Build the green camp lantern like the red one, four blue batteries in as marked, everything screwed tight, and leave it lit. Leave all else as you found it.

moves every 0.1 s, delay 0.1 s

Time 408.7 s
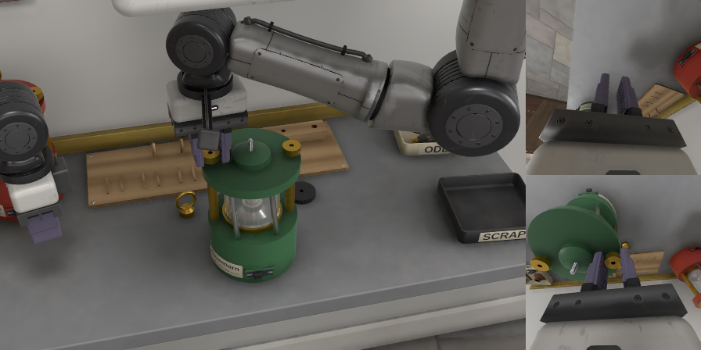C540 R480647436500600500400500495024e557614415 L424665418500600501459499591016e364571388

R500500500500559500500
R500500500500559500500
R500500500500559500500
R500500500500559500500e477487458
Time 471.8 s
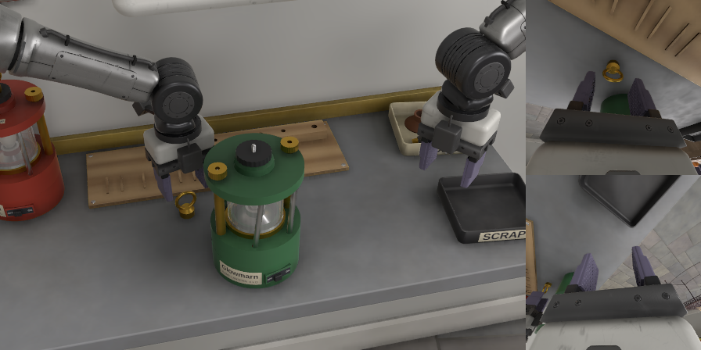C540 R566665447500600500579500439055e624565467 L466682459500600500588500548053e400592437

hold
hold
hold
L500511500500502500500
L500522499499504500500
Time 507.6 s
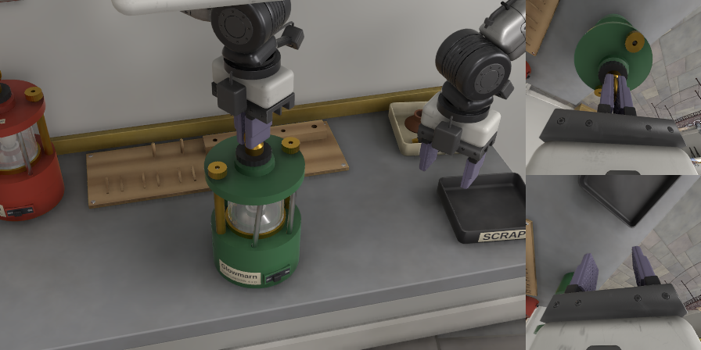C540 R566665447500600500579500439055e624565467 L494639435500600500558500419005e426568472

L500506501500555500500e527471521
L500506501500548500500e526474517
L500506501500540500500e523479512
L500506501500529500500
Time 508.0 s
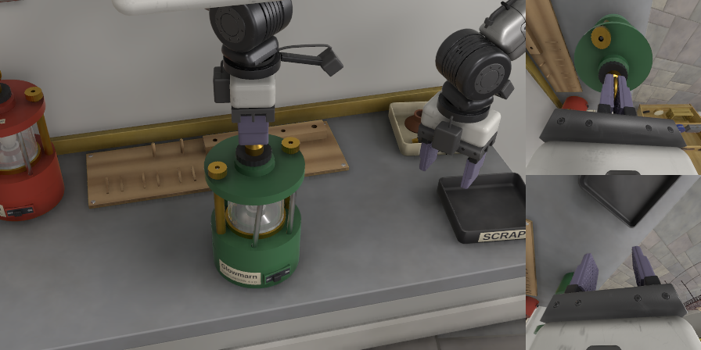C540 R566665447500600500579500439055e624565467 L494639435500600500488500401005e436557480

L500506501500521500500
L500506501500512500500
hold
hold
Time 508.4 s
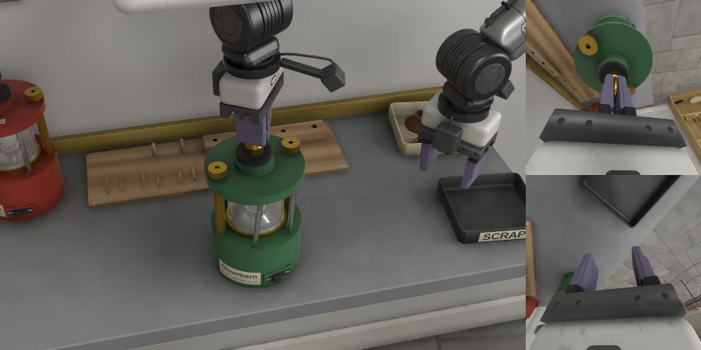C540 R566665447500600500579500439055e624565467 L494639435500600500466500406005e439554481

L500503500500503500515
L500500500
hold
hold
hold
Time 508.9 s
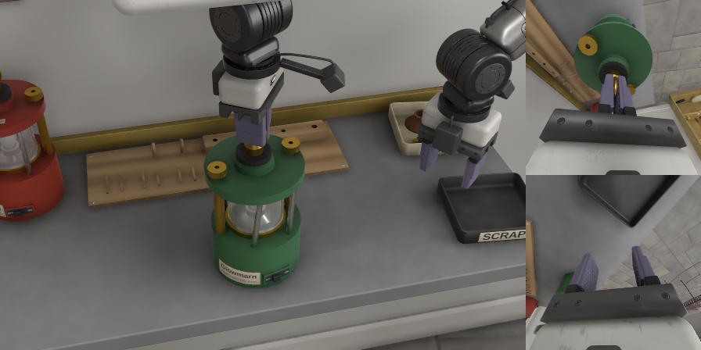C540 R566665447500600500579500439055e624565467 L494639435500600500465500406011e439553481

L501500500
hold
hold
hold
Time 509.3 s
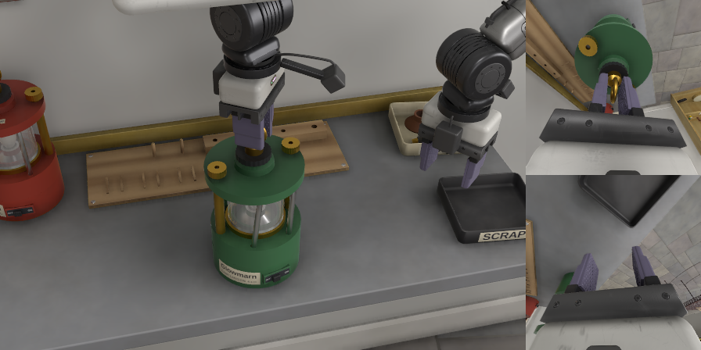C540 R566665447500600500579500439055e624565467 L494639435500600500464500407020e440553481

hold
hold
L500501499
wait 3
R488502493502508503475 L500487500
R475503485504516508500 L500473500500498500510
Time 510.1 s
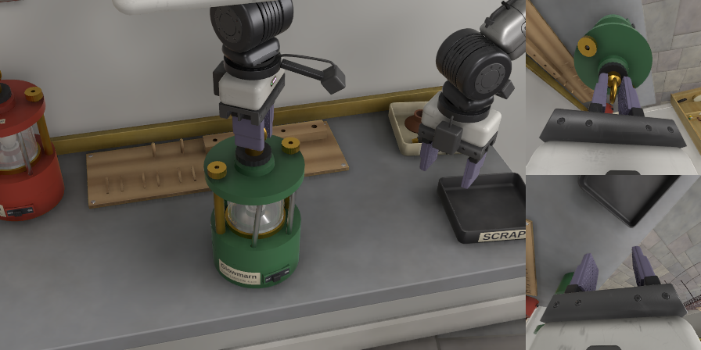C540 R566665447499600500579501438055e624566466 L494639435500600500464500407020e440552482

R465505478505524513500 L500466503500489500500
R462505476505530517500 L501468507499478500500e482490502
R462505476504533519500 L502479515499467499500e473500498
R464504476503533521500 L501491522499458499500e469510493
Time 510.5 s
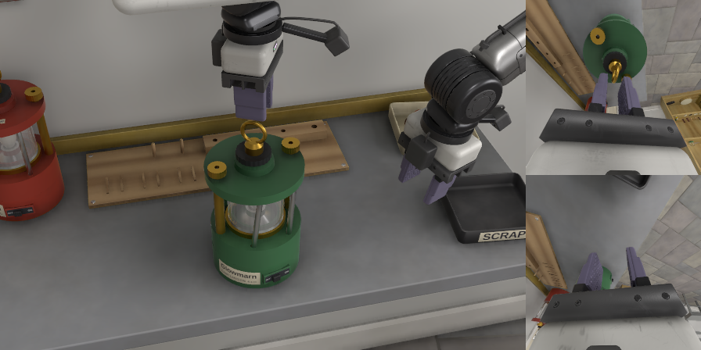C540 R551667438481598511548519414031e623577454 L495625437500600499485499401029e433547483

R465504477501532523500 L500501526498454499500
R467503478499531524500 L498507524497454499500
R465503479497530525500e493521458 L495511522497455498500
R464503479495529526500e489521457 L492513520496455498500
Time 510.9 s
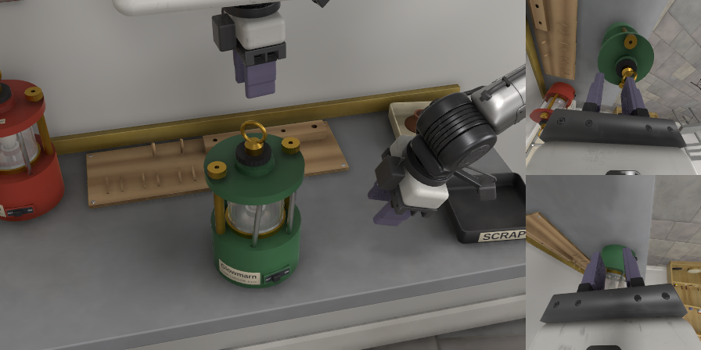C540 R536668429459588525496526404030e621587436 L494626447503600497549496413030e420555478

R459503481493528527500e485522456 L490515517495455498500
R456503485492525526500e480523458 L489517514494455498500
R457501497494519521500e477520472 L488518512493456497500
R463500508495512514500 L487520510492456497500
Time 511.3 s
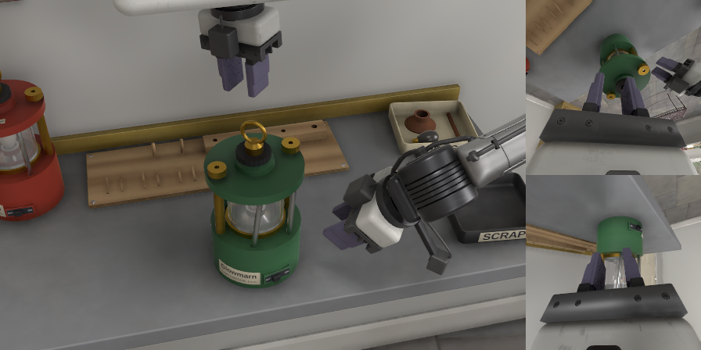C540 R518670422441571537453507412030e613596420 L490633454509599493592488462030e407565468

R473500514498506507500 L486522508490457497500
R483500510 L486523505487458496500
R491500505500500501500 L485525502484460495500
L484528500482462494500
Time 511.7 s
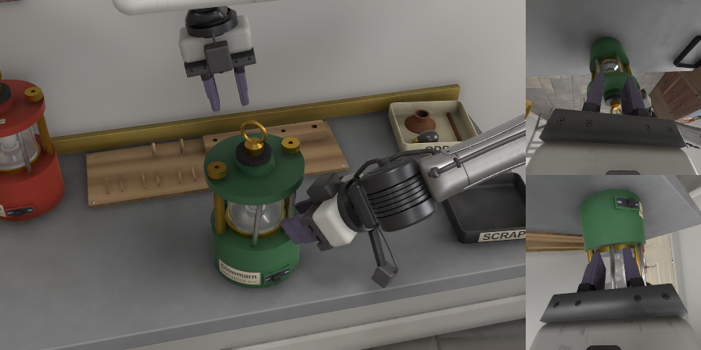C540 R508669426437567540446500416030e608600420 L484642457521597485595483526030e396574454

L484532496480465493500
L484535492477469491500
L485539487475476488500
L488542483476481485500
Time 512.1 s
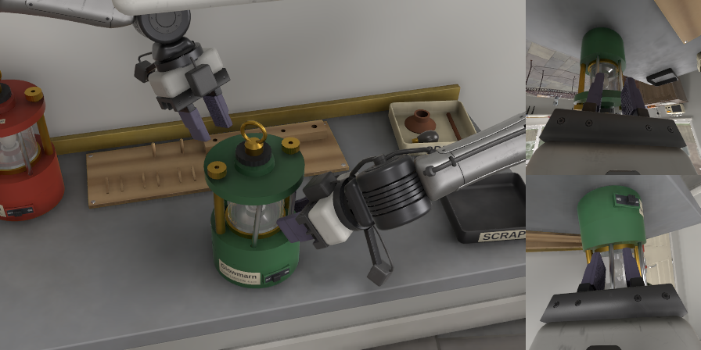C540 R508670426437566540446500416030e608600420 L477656455542586471568491572030e389581440

L500535478481488486500
L513523475488494489500
L519511480494498494500
L516503487
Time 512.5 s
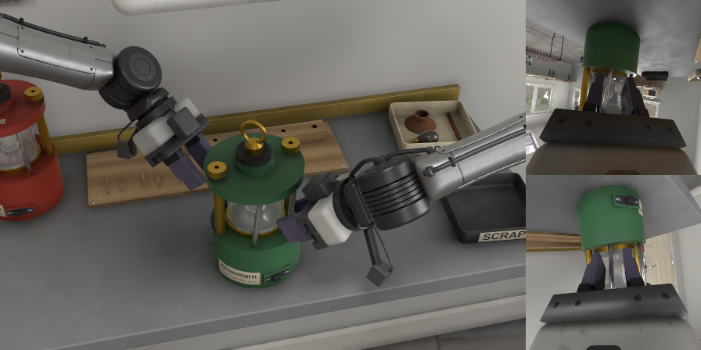C540 R508670426437566540446500416030e608600420 L479669445562567459556499583030e393590431

L509500494
hold
L500500500
hold
